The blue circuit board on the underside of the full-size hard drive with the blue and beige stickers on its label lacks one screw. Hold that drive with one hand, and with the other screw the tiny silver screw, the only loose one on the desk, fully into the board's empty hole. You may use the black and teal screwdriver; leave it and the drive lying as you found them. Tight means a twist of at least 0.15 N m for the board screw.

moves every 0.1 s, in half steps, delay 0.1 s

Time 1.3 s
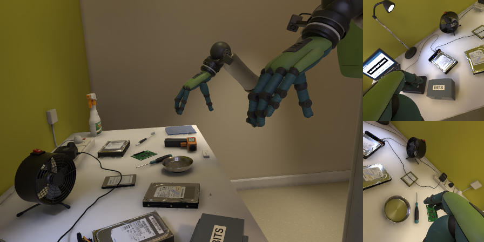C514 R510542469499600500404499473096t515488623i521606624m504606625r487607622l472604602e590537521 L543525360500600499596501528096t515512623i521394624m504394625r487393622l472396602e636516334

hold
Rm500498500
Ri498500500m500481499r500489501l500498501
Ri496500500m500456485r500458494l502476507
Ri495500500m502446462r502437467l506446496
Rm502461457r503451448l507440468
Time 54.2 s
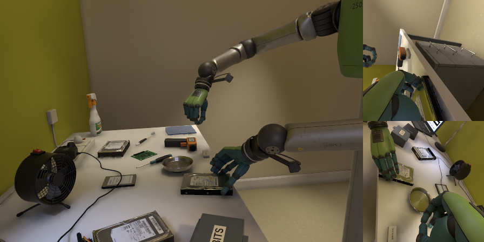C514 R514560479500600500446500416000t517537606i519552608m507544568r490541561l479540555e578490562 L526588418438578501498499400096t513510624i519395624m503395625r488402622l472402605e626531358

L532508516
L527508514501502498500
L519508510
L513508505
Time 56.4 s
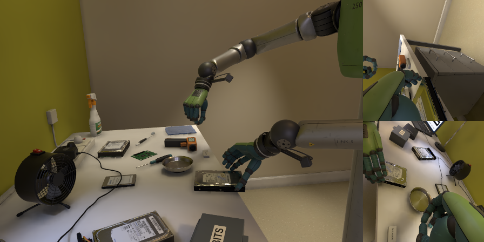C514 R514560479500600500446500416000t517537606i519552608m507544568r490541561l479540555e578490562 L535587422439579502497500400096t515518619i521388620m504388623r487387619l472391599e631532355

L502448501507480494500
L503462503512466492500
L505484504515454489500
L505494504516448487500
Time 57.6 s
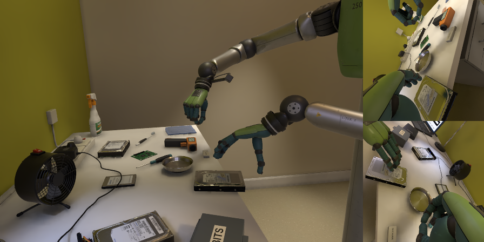C514 R514560479500600500446500416000t517537606i519552608m507544568r490541561l479540555e578490562 L539577423470594484584517448096t515518620i521388621m504388623r487387619l472391599e645548376

L504494502516448487500e481496514
L504494502516448487500e480496517
L504494500516448487500e482500527
L503494499516448487500e478498526
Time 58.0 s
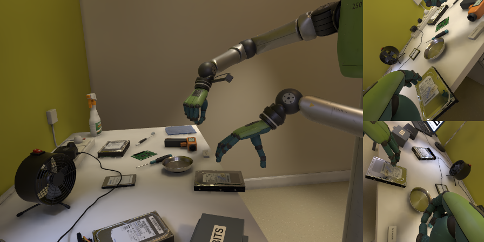C514 R514560479500600500446500416000t517537606i519552608m507544568r490541561l479540555e578490562 L540575423485598487598513486096t515518620i521388621m504388623r487387619l472391599e641548378

L504496500516448487500e482498532
L504496500515448489500e487502540
L508496501511450494500e483498530
L516494503495454507500e493500523
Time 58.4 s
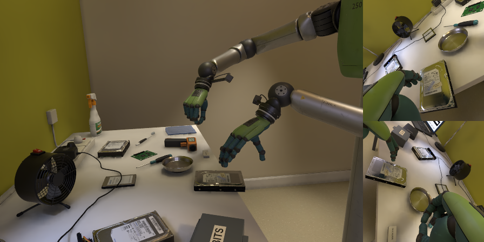C514 R514560479500600500446500416000t517537606i519552608m507544568r490541561l479540555e578490562 L542574423497600496596504527096t515518619i521388621m504388623r487387619l472391599e638548386

L522492505477460519500e505506530
L528492510470466529500e515510532
L528496510468472534500e520510524
L529498508467482538500
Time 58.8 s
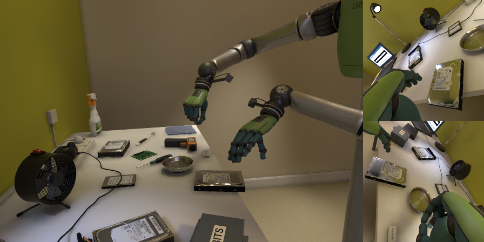C514 R514560479500600500446500416000t517537606i519552608m507544568r490541561l479540555e578490562 L546573424483596478582526551096t515518620i521388621m504388623r487387619l472391599e639549392

L531500509467488542500
L532506507470496546500
L530514506473504549500
L525524502475514548500e520504469
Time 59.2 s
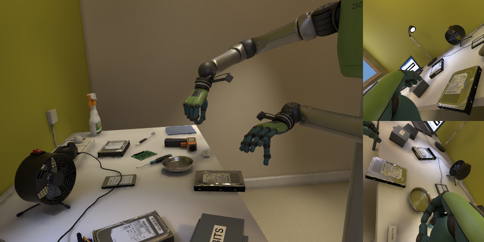C514 R514560479500600500446500416000t517537606i519552608m507544568r490541561l479540555e578490562 L552572425456578456563562546096t515518620i521388621m504388623r487387619l472391599e644551393

L522536500478520547500e513500464
L513542499481526544500
L507544499483532541500
L504542495487538536500
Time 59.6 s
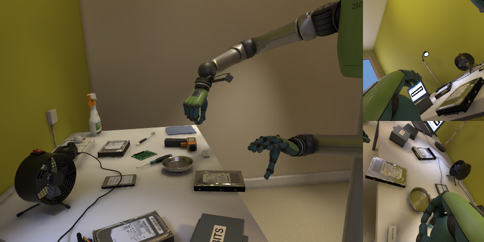C514 R514560479500600500446500416000t517537606i519552608m507544568r490541561l479540555e578490562 L555579425425549455542587525096t515518620i521388621m504388623r487387619l472391599e648551386

L503542493490542533500
L503540493493544527500
L502534494493540521500
L500522496496530516500
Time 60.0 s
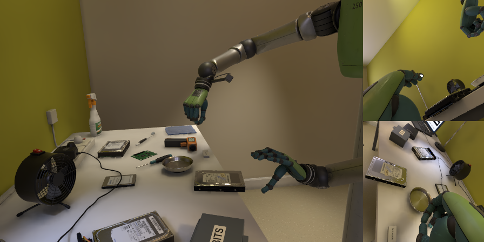C514 R514560479500600500446500416000t517537606i519552608m507544568r490541561l479540555e578490562 L555587425406527480526596507096t515518620i521388621m504388623r487387619l472391599e646550380

L500514496497518507500
L501506498499508502500
hold
hold
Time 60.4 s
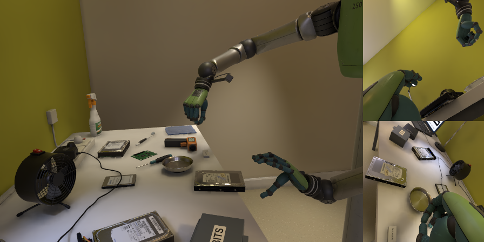C514 R514560479500600500446500416000t517537606i519552608m507544568r490541561l479540555e578490562 L555590425403521491521598502096t515518620i521388621m504388623r487387619l472391599e644548378

L500500500500500500500
L498500499t500498501i500502501m500503501r500504502l500502502
L496500500t500492504i500507504m500509503r500510503l500507504
L491500501t500489505i500510505m500512503r500513502l501511506
L483500499t500490503i500512503m500511501r500511501l501510505
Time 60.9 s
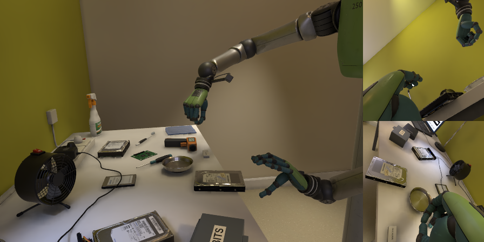C514 R514560479500600500446500416000t517537606i519552608m507544568r490541561l479540555e578490562 L554590425403521491521598502096t515514622i521392623m504394625r488395621l472397603e644548378

L476500496t500490501i500511501m500511500r500511500l500509504
L471500496500498500500i500511500m500512500r500513500l499510503
L468500498t500495500i500511500m500512500r500512500l499506501
L468498498t500492500i500511500m500512500r500511500l500503500
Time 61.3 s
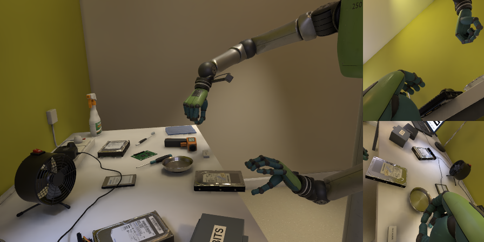C514 R514560479500600500446500416000t517537606i519552608m507544568r490541561l479540555e578490562 L549590424403521490521598502078t515502624i521408626m504410625r488411621l473414610e641548380

L469498496t500487500i500510500m500505500r500505500l500498499
L468500498t500488500i500504500m500504500r500503500l499497498
L470500498t500496500i500502500l499499498
L476500496t501485499i500509499m500507499l499500498
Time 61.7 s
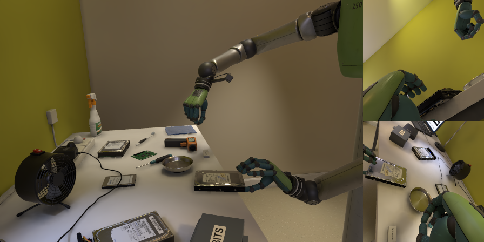C514 R514560479500600500446500416000t517537606i519552608m507544568r490541561l479540555e578490562 L542590423403521490521598502056t515489624i521419626m504418625r488418621l473417611e637547383

L479500498500498500500t500499500i500501500m500501500r500501500l499497498
L486500498t500488499i500505500m500503500l500499499
L491500501t499504500i500496500m500498500
Lm500498500
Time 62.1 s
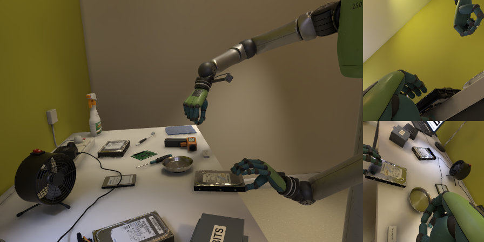C514 R514560479500600500446500416000t517537606i519552608m507544568r490541561l479540555e578490562 L538589423403521489521598502043t515480624i521424626m504422625r488419621l473416609e634546386

L500500500
hold
hold
Lt501497500i500503500m500502500r500503500l500504500
Lt501491500i500508500m500508500r500508500l500509500
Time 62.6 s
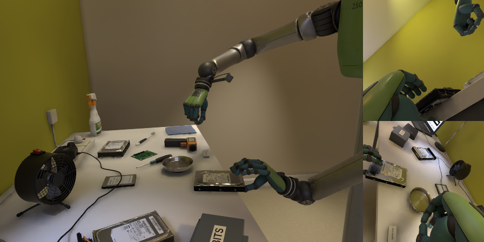C514 R514560479500600500446500416000t517537606i519552608m507544568r490541561l479540555e578490562 L538589423403521489521598502051t514486624i521420625m504420625r488419621l473417609e634546387

Lt500488500i500512500m500512500r500512500l500512500
Lt500497500i500501500m500501500r500505500l500504500
Lt501484497i499508499m500503499r500505500l500504500
Lt500499500i500504500m500504500
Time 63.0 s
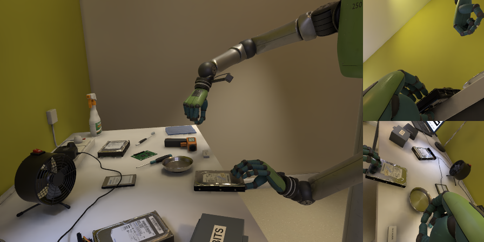C514 R514560479500600500446500416000t517537606i519552608m507544568r490541561l479540555e578490562 L538589423403521489521598502033t515477624i521429625m504429625r488430621l473428609e634546387

Lt500499500m500504500
Lm500499500r500502500l500502500
Lt501485496i500508498m500502499r500501500l500501500
Lt503473491i499514496m500506498r500499500
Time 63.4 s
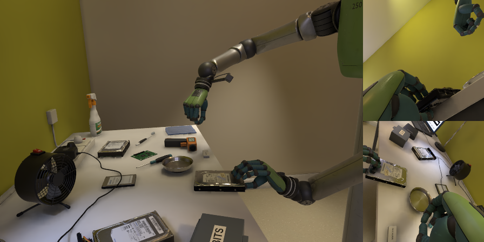C514 R514560479500600500446500416000t517537606i519552608m507544568r490541561l479540555e578490562 L538590423403521489521598502027t515474624i521433625m504431625r488432622l473430609e634546387

Lt502477492i499511496r500503500l500503500
Lt499509502i500496501m500499501r500499500l500499500
Lt499513503i500496501m500498502r500499500l500499500
Lt499513503
